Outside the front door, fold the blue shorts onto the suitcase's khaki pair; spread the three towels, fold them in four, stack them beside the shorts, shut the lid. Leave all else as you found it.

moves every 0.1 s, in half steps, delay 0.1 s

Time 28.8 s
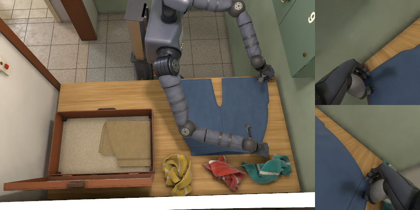C570 R637846310501600500600499502030t515524624i521569626m504569625r488570622l473572609e537806329 L662846418500600500400500501030t515475624i521431625m504431626r488430622l473428609e607767488

R497504501t500503500i500497500m500497500r500497500l500498500 L498502499t499498500i500503500m500503500r500503500l500502500
Rt500505500i500494500m500495500r500495500l500495500 L497504501t500495500i500505500m500506500r500505500l500505500
R496504499r500495500 L496504499i500506500r500505500
R496504499t500505500i500494500m500495500r500495500l500495500 L496502499t500495500i500506500m500505500r500505500l500505500
R496504499t500505500i500494500m500495500r500495500l500495500 L496504499t500495500i500506500m500506500r500505500l500505500
R496504499t500505500i500493500m500495500r500495500l500495500 L497504501t500495500i500506500r500505500l500505500
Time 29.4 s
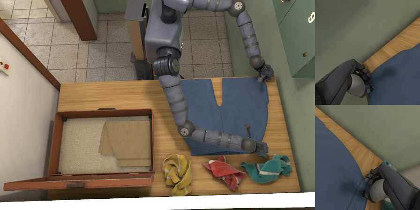C570 R636845310501600500600499502020t515529625i521564626m504564625r488564622l472566609e536806329 L661846418500600500400500501019t515471625i521437626m504437626r488436622l472434609e607767488

R494506501t500506500i500493500m500495500r500495500l500495500 L494504501t500495500i500506500m500505500r500505500l500505500
R494506501t500506500i500492499m500495500r500495500l500494500 L494504501t500494500i500507500m500506500r500505500l500505500
R496506499t500507500i500492499m500495500r500495500l500494500 L497504501t500494500i500507500r500505500l500505500
R494506498t501507499i500492499m500495500r500494500l500494500 L497504501t500494499i500507499m500506499r500505500l500506500
R494506498t501508499i500493499m500495500r500494500l500494500 L497504501t500493499i500508498m500506499r500505500l500506500
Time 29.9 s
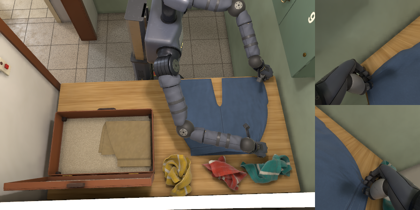C570 R635845310501600500600499502006t514534625i521555626m504556626r488556622l472557609e535807328 L660846418500600500400500501005t515465625i521446626m504445626r488444622l472442609e607767488

R496506499t501508499i500492498m500494500r500494500l500494500 L497504501t500493499i500507498m500505500r500505500l500506500
R496506499501500503500t500505499i499496498m500494499r500494500l501494500 Lt500498499m500505500r500506500l500506500
Rt500503499i499497499m500493499 Lt500495499i499503499m500502499r500505500
Rt501514496i499491497m500496498 Lt501478492i498512495m500506496
Rt504531487i498482493m501492495 Lt504462482i498520491m501509494
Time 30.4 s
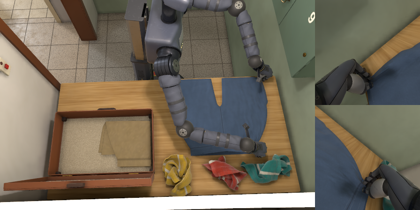C570 R634845310500600500600500502003t514535626i521554626m504552627r488548622l473549610e534806328 L660846418500600500400500501001t515465625i521448626m504449626r487452622l472451610e607767489

Rt506545475i497474487m501488492 Lt507453472i497527486m501513493
Rt508548471i497471485m501486492
hold
hold
R498502499 L499498502
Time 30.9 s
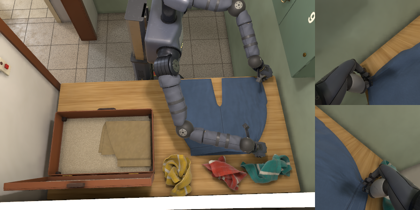C570 R634845310500600500600500502000t515538625i522552626m506554626r488547622l473548610e534806328 L659846418500600500400500501000t516462625i522448626m507449626r488453622l472451609e607767489

R497498498 L497492501t506454472i496528485
R495490497t507547471 L496482499m498514492
R492484497 L492470497
R492478497 L486462495i496529485
R491478496 L483458496
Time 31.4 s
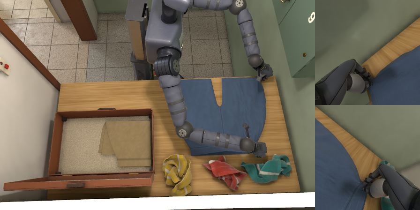C570 R633843310500600500600500502000t515538625i522552626m507554627r488547622l473548610e533806327 L658841418500600500400500501000t516461625i522447626m504450625r488453622l472451609e607764490

R489476495 L479454495e500462507
R489478495 L477450494
R489478495 L476450493
R489478495 L475450495
R489476495 L477450494
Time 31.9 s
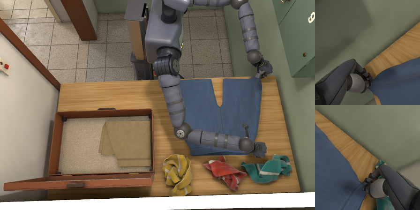C570 R630837308500600500600500502000t515538625i522552626m507554627r488547622l473548610e531803325 L652828416500600500400500501000t515461625i522447626m504450625r488453622l472451609e607756491

R489478495 L477450494
R489478495 L476450493
R488478497 L476450493e494464498
R488478497 L476450493
R489478495 L475450495
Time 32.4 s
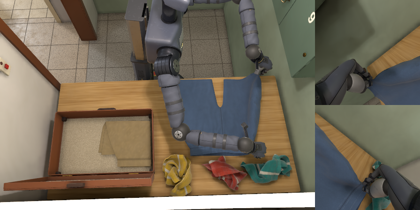C570 R627831307500600500600500502000t515538625i522552626m507554627r488547622l473548610e529801323 L646815415500600500400500501000t515461625i522447626m504450625r488453622l472451609e607747492

R489478495 L475450495
R491478496 L477452494
R492482497 L482460495
R494488498 L486472495
R496494499 L494484498
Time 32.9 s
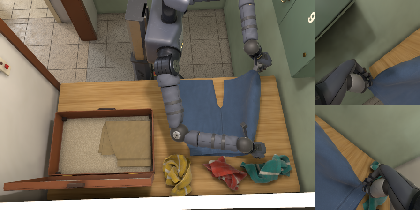C570 R625826306500600500600500502000t515538625i522552626m507554627r488547622l473548610e527798321 L640803413500600500400500501000t515461625i522447626m504450625r488453622l472451609e605740493

hold
hold
hold
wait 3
B498500500
B490500500
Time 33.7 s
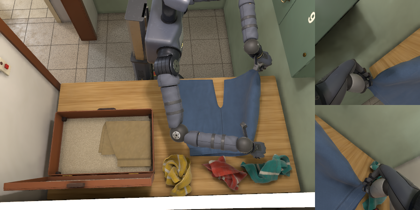C570 R624826306500600500600500502000t515538625i522552626m507554627r488547622l473548610e526798321 L639802413500600500400500501000t515461625i522447626m504450625r488453622l472451609e605739493

B477500500
B464500501
L489494502498500499500 B453500501
L491494503 B444500500
B439500500
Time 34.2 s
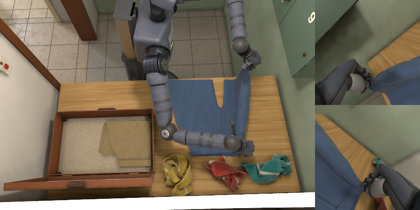C570 R607826309500600500600500502000t515538625i522552626m507555627r488547622l473548610e512798323 L622802415500600500400500501000t515461625i522447626m504450625r488453622l472451609e590739495

B438500500
B439500500
B444500500
B451500500
R503500499 B461500500
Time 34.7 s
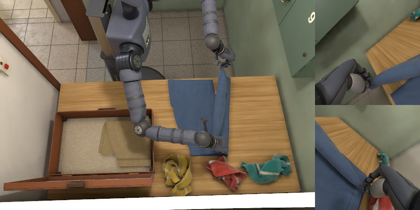C570 R575825313500600500600500502000t515538625i522552626m507555627r488547622l473548610e480798328 L590801420500600500400500501000t515461625i522447626m504450625r488453622l472451609e558739500

B473500500
B487500500
hold
hold
hold
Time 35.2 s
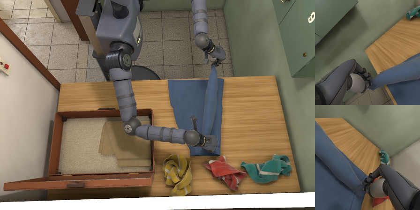C570 R566825314500600500600500502000t515538625i522552626m507555627r488547622l473548610e468798329 L580802421500600500400500501000t515461625i522447626m504450625r488453622l472451609e546739501

hold
hold
hold
hold
hold
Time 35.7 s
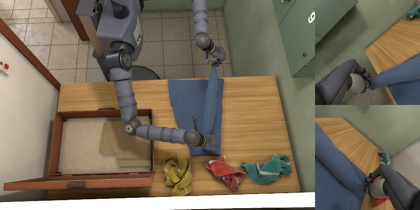C570 R566825314500600500600500502000t515538625i522552626m507555627r488547622l473548610e468798329 L581802421500600500400500501000t515461625i522447626m504450625r488453622l472451609e546739501

hold
hold
hold
hold
L502500501
R504498501 L504500501 B498500500
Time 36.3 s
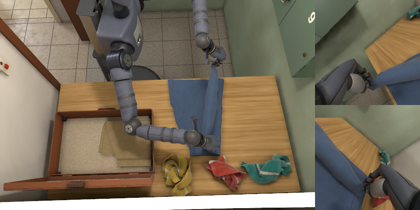C570 R566825314500600500600500502000t515538625i522552626m507555627r488547622l473548610e468798329 L581802421500600500400500501000t515461625i522447626m504450625r488453622l472451609e546739501

R508498498 L507500500 B496500500
R511500498 L510498500 B494500500
R513500499 L514498497 B492500500
R518500498 L518498498 B490500500
R523498498 L521498497 B489500500
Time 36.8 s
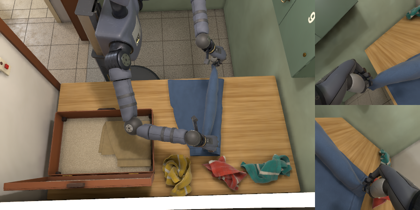C570 R566826314500600500600500502000t515538625i522552626m507555627r488547622l473548610e468798330 L581802421500600500400500501000t515461625i522447626m504450625r488453622l472451609e544740501

R526498498 L526498498 B488500500
R527498496 L527500496 B486500500
R529498496 L528500497 B485500500
R529498496 L528498497 B485500500
R531500497 L531498497 B484500500
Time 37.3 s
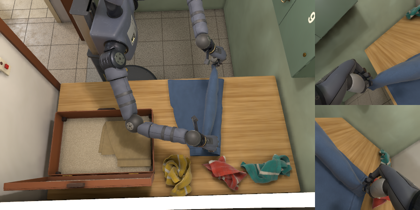C570 R566825314500600500600500503000t515538625i522552626m507555627r488547622l473548610e470798334 L581802421500600500400500501000t515461625i522447626m504450625r488453622l472451609e537742500

R531500497 L534500496 B484500500
R531498497 L531500497 B484500500
R529498496 L528498497 B485500500
R529500496 L528500497e497502486 B485500500
R527500496 L527500496 B486500500
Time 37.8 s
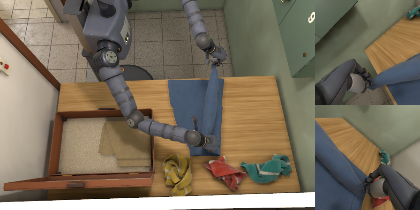C570 R566825314500600500600500502000t515538625i522552626m507555627r488547622l473548610e471796338 L581802421500600500400500501000t515461625i522447626m504450625r488453622l472451609e529745498

R524500497 L524498497 B488500500
R521498497 L521498497 B490500500
R518498498 L518500498 B491500500
R516500498 L516500498 B492500500
R510500500 L510498500 B494500500
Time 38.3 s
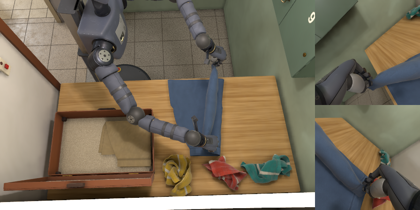C570 R566825314500600500600500502000t515538625i522552626m507555627r488547622l473548610e472793342 L581802421500600500400500501000t515461625i522447626m504450625r488453622l472451609e522747495

R506498499 L506498499
B499500500
L502502501
hold
hold
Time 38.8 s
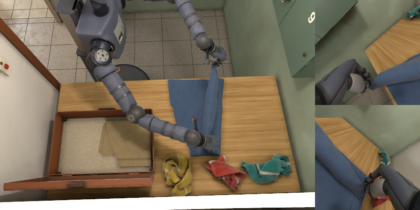C570 R566825314500600500600500502000t515538625i522552626m507555627r488547622l473548610e472792343 L581802421500600500400500501000t515461625i522447626m504450625r488453622l472451609e520747494

hold
R498500499 L488504499
R497504498499500497500 L478508497499500497500e505508511
R495506497 L463512494e507516514
R493508496501500496500 L451516494499500497500e508520517
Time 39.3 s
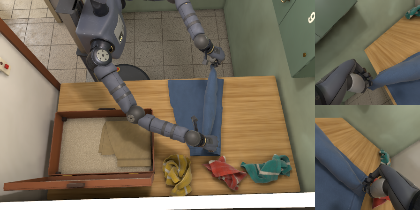C570 R566826314501600500600499502000t515538625i522552626m507555627r488547622l473548610e471792343 L579803421501600500400501501000t515461625i522447626m504450625r488453622l472451609e520748496

R492506494501500496500 L448516491501500496500e507522512
R491508496501500496500 L450518493501500496500e506528509
R493508496501500496500 L450518493501500496500e504528508
R493510496499500497500 L450518493e502520504
R493508496499500497500 L448518491499500497500e501514498
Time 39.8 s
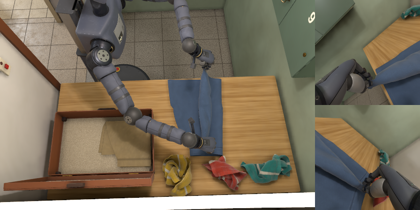C570 R564828313504600501600496502000t515538625i522552626m507555627r488547622l473548610e468795342 L565807419505600500400505501000t515461625i522447626m504450625r488453622l472451609e522754499

R492508494499500494500 L448518491501500496500e501520496
R492510494499500494500 L450520493501500496500e501532496
R492508494501500496500 L450524493501500496500e502540494
R493508496502500494500 L456528494501500496500e497544493
R493510496500500493500 L459532496502500494500e497536493
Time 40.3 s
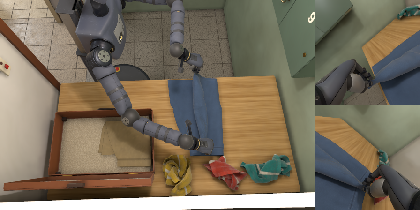C570 R562831311508600500600492502000t515538625i522552626m507555627r488547622l473548610e464798341 L552813416509600500400509501000t515461625i522447626m504450625r488453622l472451609e522761498

R492512497500500493500 L460536499500500493500e496542495
R492512497500500493500 L460538499501500491500e494548494
R493510496500500490500 L461540498501500491500e493544493
R493512496500500490500m498483491 L462542499500500493500e491546492
R493510496501500491500 L462540499498500492500e488552492
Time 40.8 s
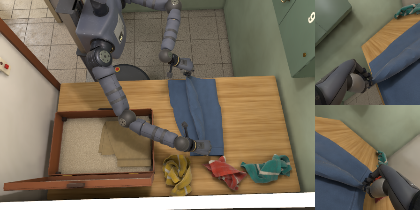C570 R561834310516599500599484502000t515538625i522552626m507555627r488547622l473548610e459801341 L541823416516599500401516501000t515461625i522447626m504450625r488453622l472451609e521773496

R493510496501500491500 L462540499500500490500e484560492
R493510496500500493500 L462540499501500491500e482556490
R492510494500500493500 L462540499500500493500e481552489
R495508497500500493500 L469532499500500493500e483544493
R497508498499500494500 L478522500e484536494
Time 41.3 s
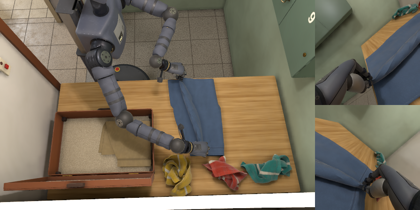C570 R560837309523597501597477502000t515538625i522552626m507555627r488547622l473548610e455804341 L532833415524597500403524501000t515461625i522447627m504450625r488453622l472451609e517788493

L487512501
hold
hold
hold
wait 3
R500502500501500506500 L502502501499500504500
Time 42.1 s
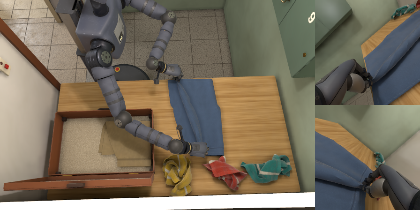C570 R559838308526597500597474502000t515538625i522552626m507555627r488547622l473548610e454806341 L529837415525597500403525501000t515461625i522447627m504450625r488453622l472451609e515792493

R500504500499500512500 L502506501500500510500
R502508501499500519500 L502510501500500517500
R504510501500500524500 L502514501500500524500
R504510501499500526500 L503514502501500527500
R504512501499500526500 L503514499501500527500
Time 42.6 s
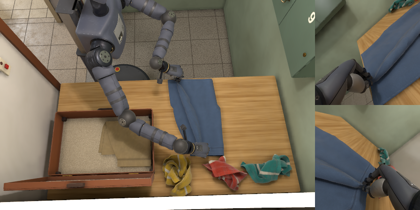C570 R559840308511599501599489502000t515538625i522552626m507555627r488547622l473548610e459802341 L529839415511599500401511501000t515461625i522447627m504450625r488453622l472451609e515794494

R502512501499500526500 L503516499499500526500e502502508
R502510501499500526500 L502516501499500526500e506492509
R502508501497500522500 L503510502500500522500e508486506
R503506499499500516500 L502508501500500514500e507488504
L500504500500500507500
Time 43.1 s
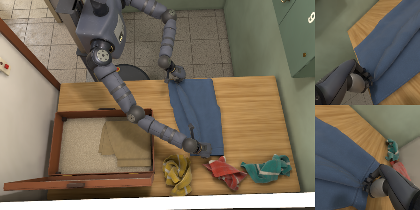C570 R559843308488599500599512502000t515539625i522552626m507555627r488547622l473548610e471794344 L529843415488599500401488501000t515461625i522447627m504450625r488453622l472451609e516793496

R500502500 L500502500501500503500
hold
hold
R490502500t507546473i496472486m498484491l500501500 L490502500t506455473
R481504499t505534482i498481491m498489493r499505500l499505500 L481504499t504467483i497520491m501507496r499495500l499495500
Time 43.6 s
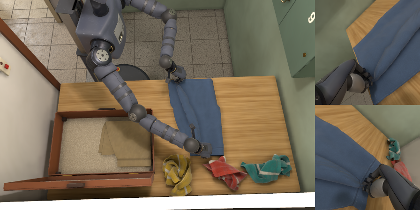C570 R559843308487599500599513502000t515539625i522552626m507555627r488547622l473548610e474793345 L528843415486599500401486501000t515461625i522447627m504450625r488453622l472451609e516792496

R484504499t502509495i499500498m498502497r499513500l497513501 L484504499t501491495i499502497m500494499r499485501l499489501
Rt501491499i500513500m498511498r500517500l499516500 L493502500t500509500i499488500m500487500r500483500l500483500
Rt502487500i501514499m499512499r501511500 Lt499513500i499487499m500485500r501489499
Rt501485501i501514499m499511500r501509500l501507499 Lt499515501i499486499m501486501r501492499l501493499
Ri500511499m499507501l501505500 L502500501t499508500i499494499m500494500r500496500l501495499
